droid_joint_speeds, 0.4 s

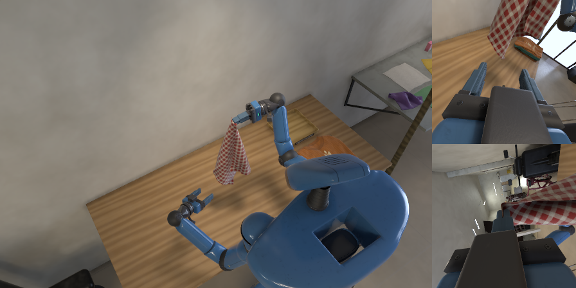R joints 2 61 100 84 -96 70, 577 -10 1513, 10 99 -14, -1 -14 -99, 2. L joints 29 16 110 81 -106 -44, 518 213 1155, 34 -90 -28, -89 -40 20, 69. Torso joints 737. Base. Camera -385 643 2741, 56 -31 -77, -52 -85 -3

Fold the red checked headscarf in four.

[0.00, 0.04, -0.02, 0.01, 0.01, 0.02, 1.00, -0.05, -0.09, -0.06, 0.18, 0.17, 0.25, 0.27, 0.000, 0.000, 0.000, 0.000]
